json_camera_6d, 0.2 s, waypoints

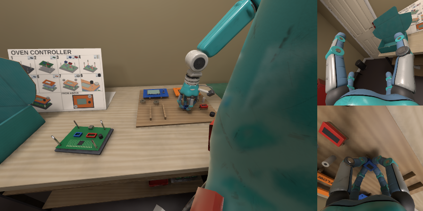R 139 4 525, 0 81 59, -99 6 -8, 24, tips 0 -18 123, 16 0 123, 0 19 124, -16 0 124. L -453 137 -229, -60 -41 68, 78 -50 39, 126, tips 0 73 123, 73 0 123, 0 -73 123, -73 0 123. Base. Head -55 36. Camera 343, 0 -81 -59
{"right": {"position": [0.139, 0.004, 0.525], "rotation": [0.100, 0.590, -0.801, -0.995, 0.056, -0.083], "gripper": 0.024, "thumb": [0.000, -0.018, 0.123], "index": [0.016, 0.000, 0.123], "middle": [0.000, 0.019, 0.124], "ring": [-0.016, 0.000, 0.124]}, "left": {"position": [-0.453, 0.137, -0.229], "rotation": [-0.180, -0.764, -0.620, 0.778, -0.496, 0.386], "gripper": 0.126, "thumb": [0.000, 0.073, 0.123], "index": [0.073, 0.000, 0.123], "middle": [0.000, -0.073, 0.123], "ring": [-0.073, 0.000, 0.123]}, "base": [0.000, 0.000, 0.000], "head": [-0.959, 0.631]}

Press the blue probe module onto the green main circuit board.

{"right": {"position": [0.139, -0.006, 0.518], "rotation": [0.100, 0.590, -0.801, -0.995, 0.057, -0.083], "gripper": 0.024, "thumb": [0.000, -0.018, 0.123], "index": [0.012, 0.000, 0.123], "middle": [0.000, 0.019, 0.123], "ring": [-0.015, 0.000, 0.123]}, "left": {"position": [-0.453, 0.136, -0.229], "rotation": [-0.179, -0.764, -0.620, 0.778, -0.496, 0.386], "gripper": 0.126, "thumb": [0.000, 0.073, 0.123], "index": [0.073, 0.000, 0.123], "middle": [0.000, -0.073, 0.123], "ring": [-0.073, 0.000, 0.123]}, "base": [0.000, 0.000, 0.000], "head": [-0.958, 0.631]}
